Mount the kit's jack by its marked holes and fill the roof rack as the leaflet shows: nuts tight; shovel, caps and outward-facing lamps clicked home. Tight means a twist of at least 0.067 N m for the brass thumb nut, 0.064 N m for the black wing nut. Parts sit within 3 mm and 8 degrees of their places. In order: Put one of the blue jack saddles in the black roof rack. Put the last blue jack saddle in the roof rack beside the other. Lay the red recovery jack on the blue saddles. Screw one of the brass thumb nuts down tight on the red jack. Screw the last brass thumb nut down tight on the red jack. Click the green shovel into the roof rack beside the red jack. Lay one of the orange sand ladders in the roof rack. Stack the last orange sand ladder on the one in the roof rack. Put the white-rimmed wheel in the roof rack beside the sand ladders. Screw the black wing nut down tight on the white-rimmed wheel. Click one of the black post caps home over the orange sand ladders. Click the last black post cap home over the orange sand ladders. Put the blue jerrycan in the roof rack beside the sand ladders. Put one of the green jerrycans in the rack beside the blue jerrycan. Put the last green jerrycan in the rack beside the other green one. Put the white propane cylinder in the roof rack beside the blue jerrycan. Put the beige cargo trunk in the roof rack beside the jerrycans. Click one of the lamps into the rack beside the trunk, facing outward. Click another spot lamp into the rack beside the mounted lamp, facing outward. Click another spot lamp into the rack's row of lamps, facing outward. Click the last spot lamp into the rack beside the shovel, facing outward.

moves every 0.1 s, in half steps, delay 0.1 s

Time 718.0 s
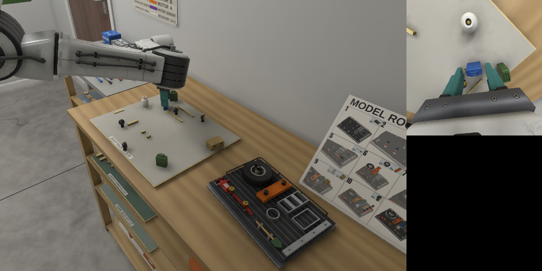C536 R462650508500600500503500600050e477575425

hold
hold
hold
hold
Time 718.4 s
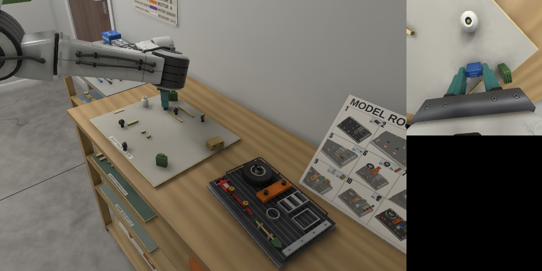C536 R462651508500600500503500600035e477576425

hold
hold
R498500499500500500494
hold
R500500500
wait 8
R500476500
R500452500
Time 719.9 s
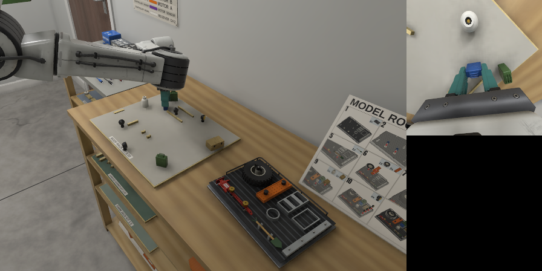C536 R462651508500600500503500600034e477576425

R503428497e516462488
R508420485500498500500e521456482
R532432454500494503500e531462453
R557456420499490504500e538472414
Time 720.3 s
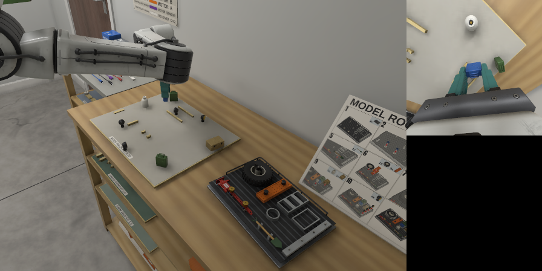C536 R463638507500600500502500600034e480569423

R574476397500486506500e537484394
R578490390499484507500e530492388
R581496387498486506500e521494388
R581498387499486504500e513494391
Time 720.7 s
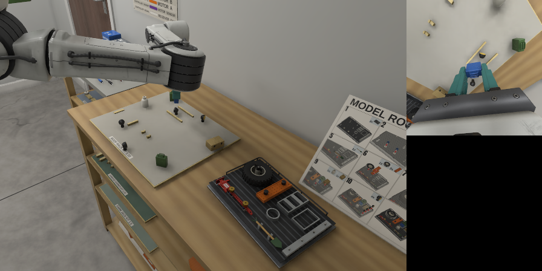C536 R477632488497600500493499600034e488565402

R581496387499484504500e506492396
R582496388500484506500e501488399
R581496390500486506500e495488405
R579498389500486506500e490490411
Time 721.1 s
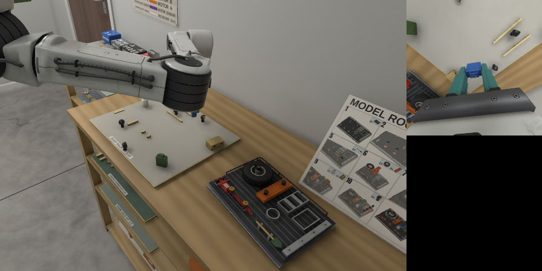C536 R495631464493600500482499598034e490564379

R579498389500486506500e488490423
R581496387499486504500e485488429
R582496388499484504500e485490439
R582496388500484506500e485488447
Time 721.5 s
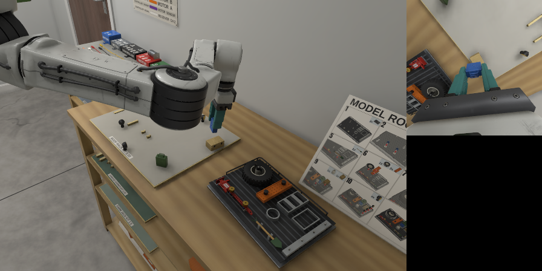C536 R512631441489599499472498596034e488562362

R581496387502486504500e487486454
R579496389502486504500
R579496389502484504500
R581496390500484506500e497494492
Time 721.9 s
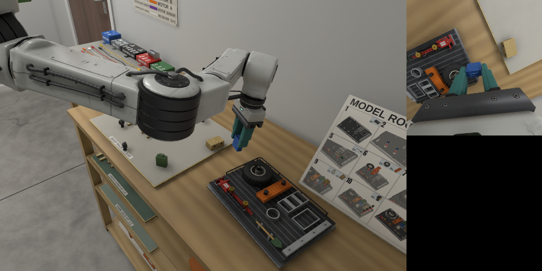C536 R530630418486599499462495592034e485559352

R582496388502484504500e503490503
R579496391502486504500e508490515
R573502399500486503500
R565506411500488503500
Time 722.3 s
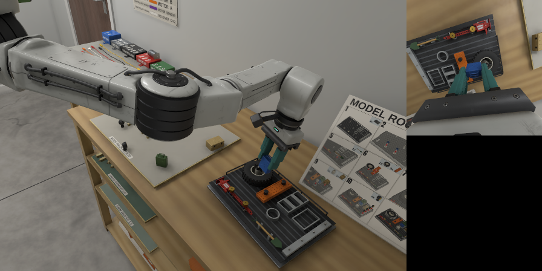C536 R548630395481598499452492587034e485558352

R552522429500490503500
R533548457
R517560480498496499500
R505554494
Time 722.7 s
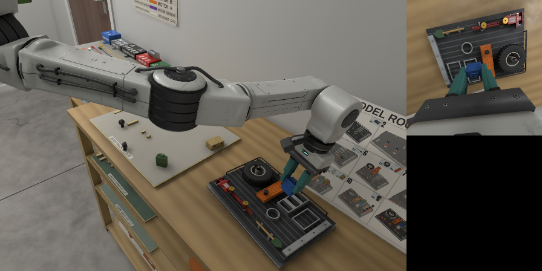C536 R559635380479598499447489584034e488562363

R500536500
R502518501
hold
hold
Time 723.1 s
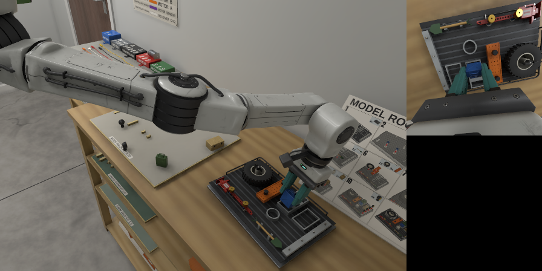C536 R559643379480598498446490583034e488567368

hold
hold
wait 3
R499502502e503494505
R499506502500498500500e501498508
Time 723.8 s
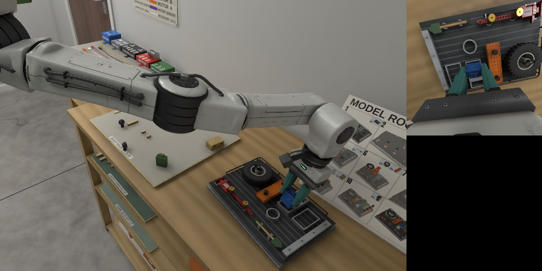C536 R560643379480598498446491583034e488567368

R500506500
R500508500
R501504498
R501502498
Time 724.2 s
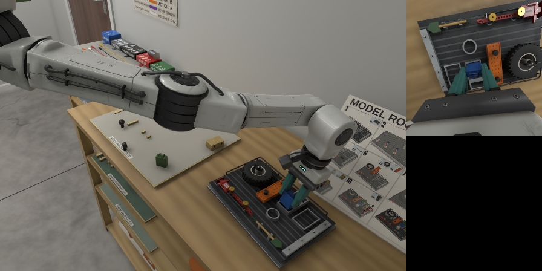C536 R559644379480598498445490583034e488567370

R504500498501500496500
R501502498501500490500
R497502497502500483500
R496502499503500479500
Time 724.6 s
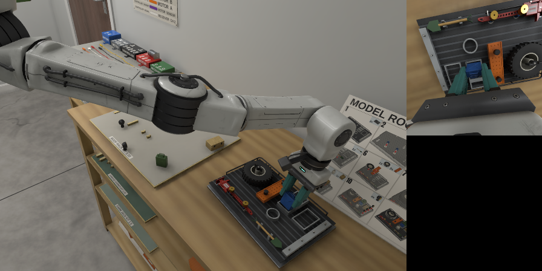C536 R560645379483598498445492583034e487567366

R496502499503500479500
R494502500502500483500
R496504502502500489500e482498463
R497504500
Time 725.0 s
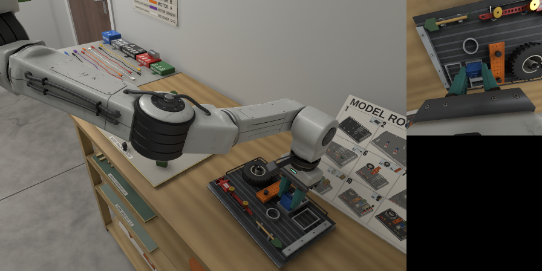C536 R559646378497600499444499583034e482568349

R498506499501500498500
R499508502
R499508502
R499506502
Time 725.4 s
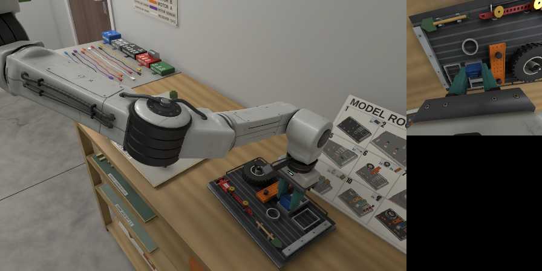C536 R559647379500600500444500583034e481568347

R500506500
hold
hold
R499502502500500500510
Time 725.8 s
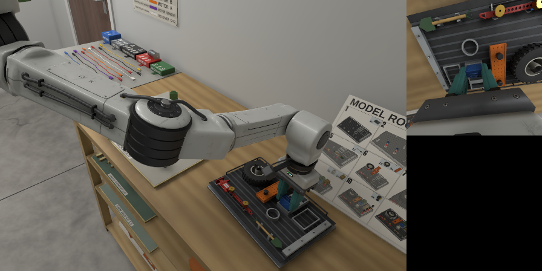C536 R559648379500600500444500583034e481568347

hold
hold
hold
hold
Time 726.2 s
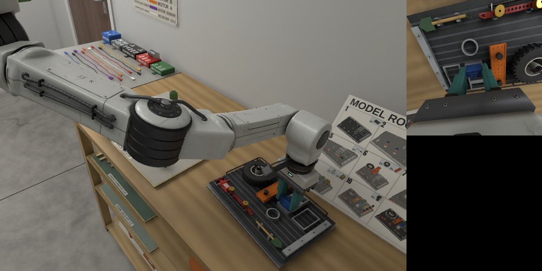C536 R559648379500600500444500583040e481568347

hold
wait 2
R498476499
R497452503500498500506
R486438525500494500500
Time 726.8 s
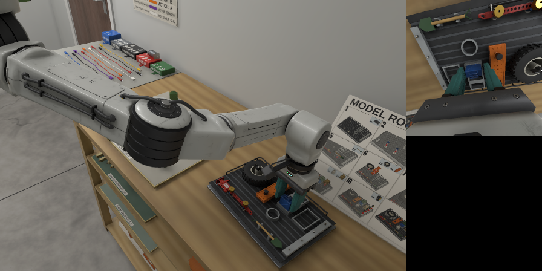C536 R558647379500600500444500583044e481568347

R468442554500488500500e497466482
R450462584500482500500e501472490
R436486606500478500500e505490504
R431502618499476502500e508502518
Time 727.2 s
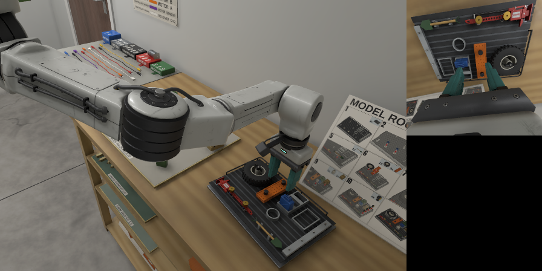C536 R552636389500600500438500578050e481561343

R430502619500474500500e513504527
R431502618502474501500e515504534
R430502616502476501500e517506541
R430502616500476500500e520506553
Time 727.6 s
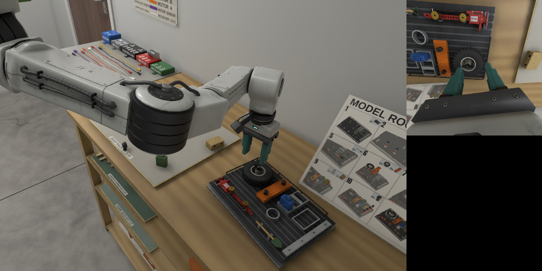C536 R537636413500600500424500565050e483562348

R431502618500474500500e521506561
R431502618502474501500e521506569
R431504618502476501500e519508575
R430502619500476500500e517508584
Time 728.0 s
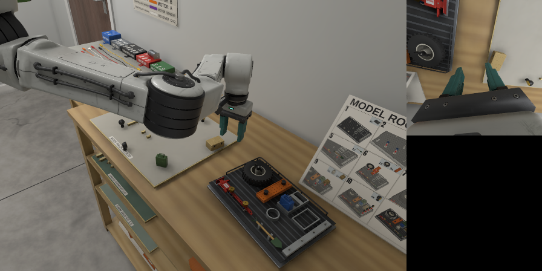C536 R522637438500600500414500550050e487563361

R431502618500474500500e514506593
R430502616500474500500e509508593
R430502616502476501500e505504600
R431502618502476501500
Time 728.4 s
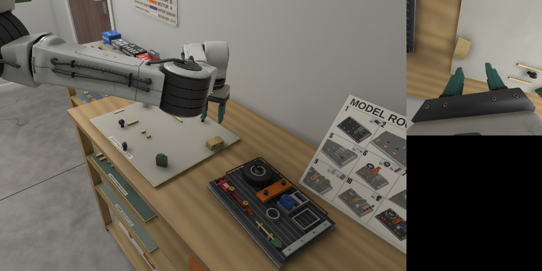C536 R507637462500600500406500534050e490565380

R431500618500474500500
R431500618500474500500e485502612
R431502618501476498500e478498613
R431502618501476498500e468502615
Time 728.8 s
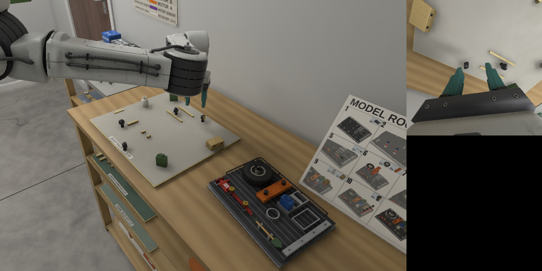C536 R492638487500600499401500516050e488565403

R430502616500474500500e458504615
R430502616502474501500e451498614
R434502612503476500500
R449502588501482498500
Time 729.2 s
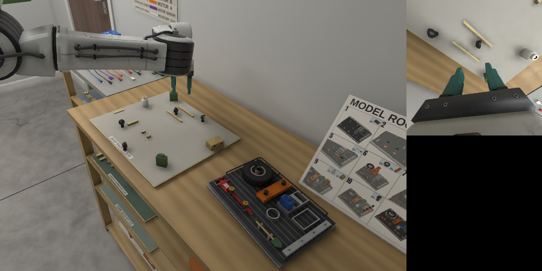C536 R477638512499600499400499497050e479565427

R467504556501488498500
R486504525
hold
hold
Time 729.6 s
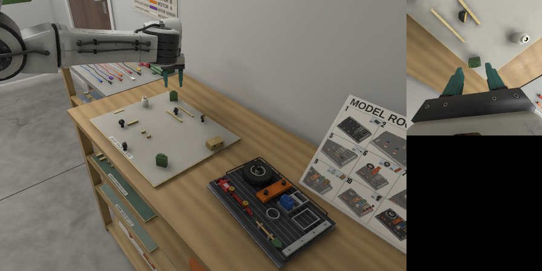C536 R469639525500600500401500488050e470566440

R500498500
hold
hold
hold
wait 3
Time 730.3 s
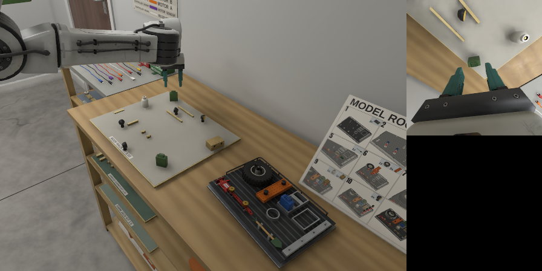C536 R469639525500600500401500488050e470566440

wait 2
R500512500
R500526500
R498534499499498502500
R500532500
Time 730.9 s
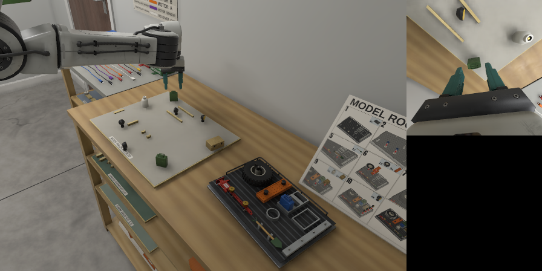C536 R469643525500600500401500488050e469568440

R500532500
R498530499e495510503
R500522500
R500514500501500498480
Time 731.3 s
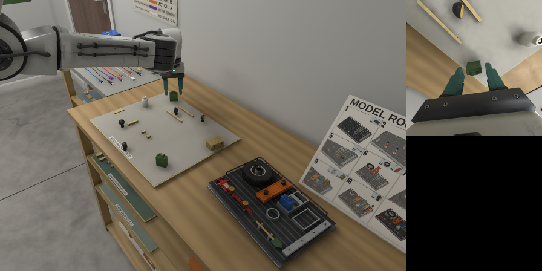C536 R468649525500600499401499487050e468571441

R500508500
R498504499
R500502500
hold
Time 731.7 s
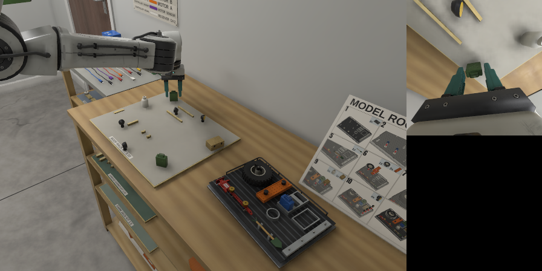C536 R468651525500600500401500487040e467572441

hold
hold
hold
R498500499500500500494
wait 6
R500482500
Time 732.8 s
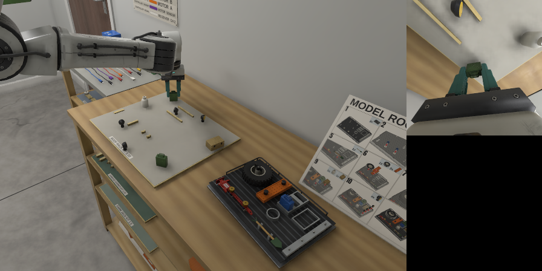C536 R468651525500600500401500487034e467572441

R500464500
R500446500
R500438500
R500432500e513460498
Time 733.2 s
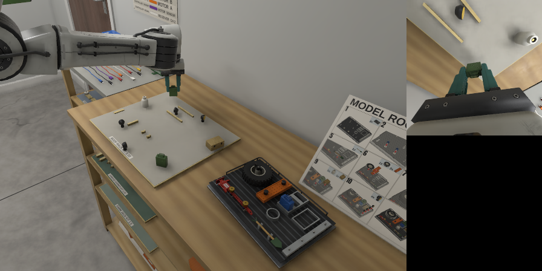C536 R468643525500600500401500487034e469569440

R500434500e511458499
R500444500
R500460500
R500478500
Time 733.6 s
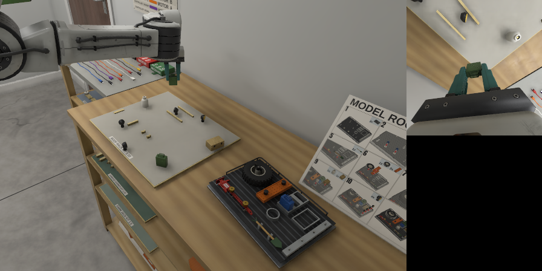C536 R468631525500600500401500487034e471562439

hold
hold
hold
B500496500
B500485500
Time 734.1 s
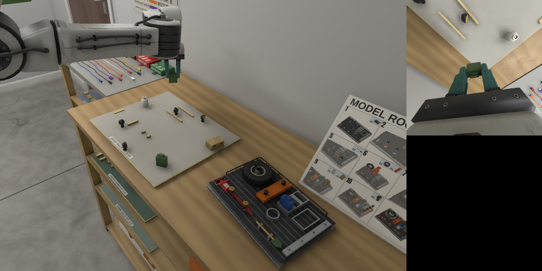C536 R468629525500600500401500487034e472560439

B500470500
B501459500
B501453500
B501452500
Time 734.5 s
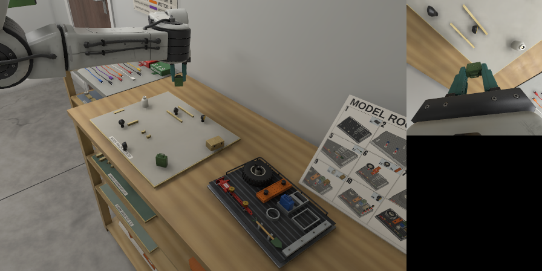C536 R477629516500600500401500487034e480561431

B500457500
B500467500
B500481500
hold
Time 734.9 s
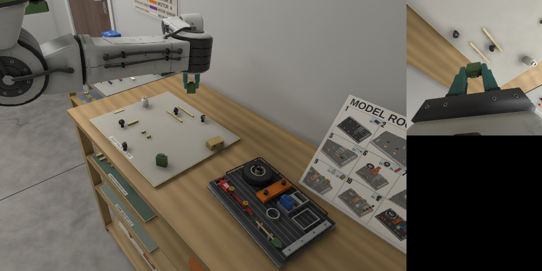C536 R489629503500600500401500487034e492561417

hold
hold
hold
hold
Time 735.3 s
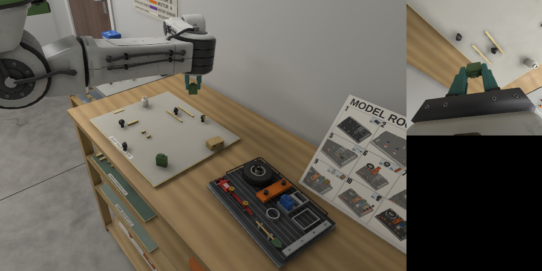C536 R490629502500600500401500487034e493561416

R502500494500502500500 B500500500
R518500471499508502500
R536498441500514503500
R554498412500522506500e552502410
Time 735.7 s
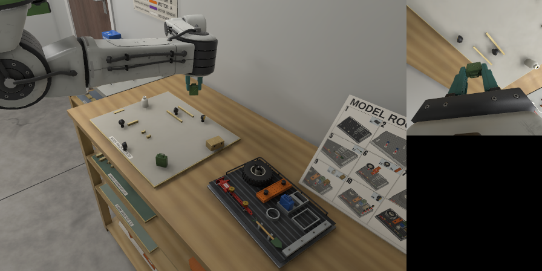C536 R492629499500600500401500490034e495561414

R565500392499528507500e554500390
R572500382498532506500e548502388
R570500381498532506500e538506387
R570498381496532507500e530502390
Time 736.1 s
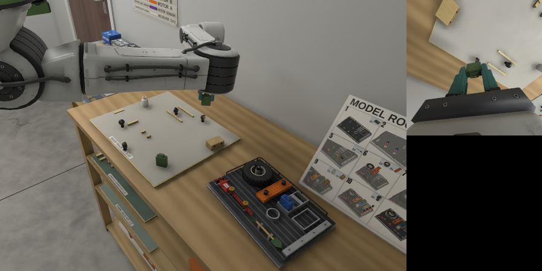C536 R505629479496600500400496509034e506561393

R572498382496532507500e521500394
R572500382495530506500e513502397
R572498382496530505500e508498400
R572500382496530505500e502498406
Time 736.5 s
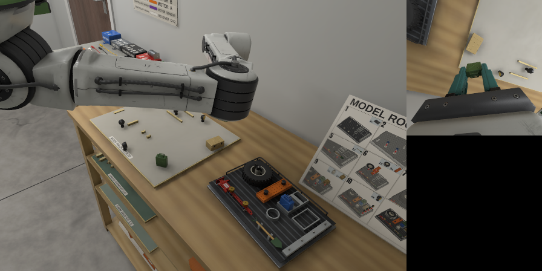C536 R521629454492600499405492531034e512562370

R570500384495530506500e497496412
R570498384495532506500e493496420
R572498382495532506500e491494425
R572498382495530506500e490494435
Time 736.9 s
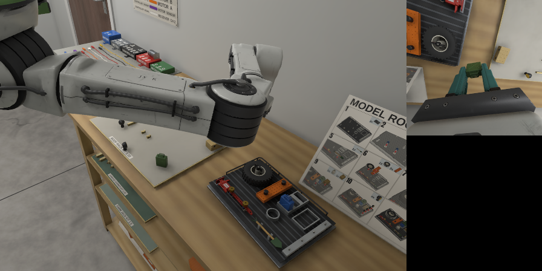C536 R536629430488599499415490552034e512562351

R572500382493530505500e488492441
R570498384493530505500e490494454
R570500384493530505500e489498461
R569508385493530505500e491496471
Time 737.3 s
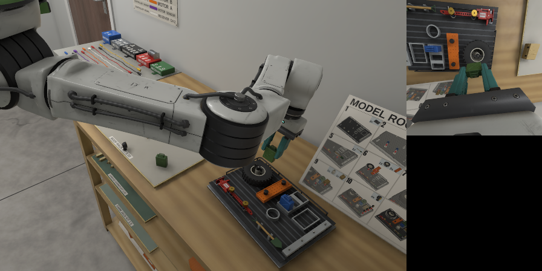C536 R552629405483599498429489570034e510560338

R565520392495528503500
R545540425496518502500
R522558463497510500500
R506558490
